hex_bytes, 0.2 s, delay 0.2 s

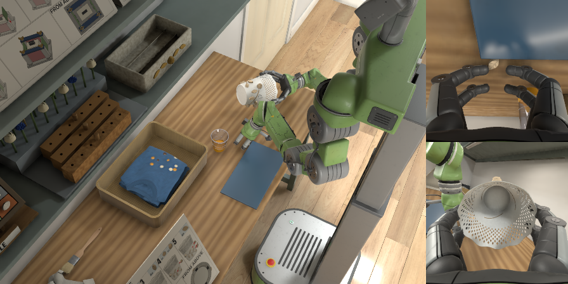R 273 1445 1432, -89 -14 -43, -35 -39 85, 112, tips 18 -65 147, 18 63 147, -18 64 147, -18 -62 147. L 176 1598 1272, -30 94 17, -49 0 -87, 25, tips 19 21 131, 18 -21 130, -18 -21 130, -18 21 130. Base. Camera 1606, 2 78 62, 100 -3 0

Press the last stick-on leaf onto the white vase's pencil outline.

8008008008008008003B18008008008008008008008008008008008007F0826805800800800CD2800800800800800800800800800800800800800800800
